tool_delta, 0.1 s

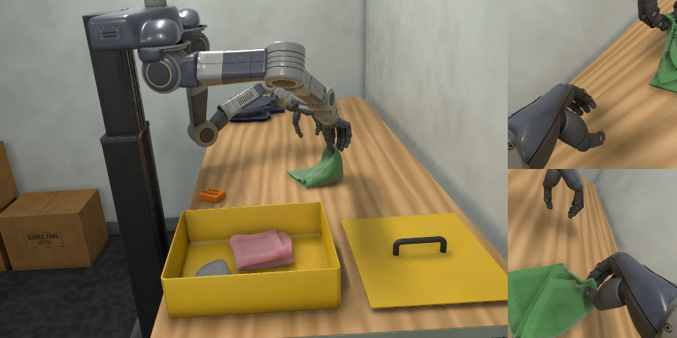R 216 533 1443, 3 100 6, 50 -7 87, 2, tips 17 41 123, 22 58 125, 4 58 125, -13 53 122, -28 56 109. L 163 553 1680, 15 99 -3, -98 15 14, 46, tips 15 -17 124, 21 -77 125, 4 -77 126, -13 -78 121, -28 -80 110. Base. Camera 639, -3 38 93, 100 8 0

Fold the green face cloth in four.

R493491494497501491498t499513495i499489496m500496498r500500500l500500500 L515496504498499494501t500500500i500500500m500500500r500500500l500500500 B500500500
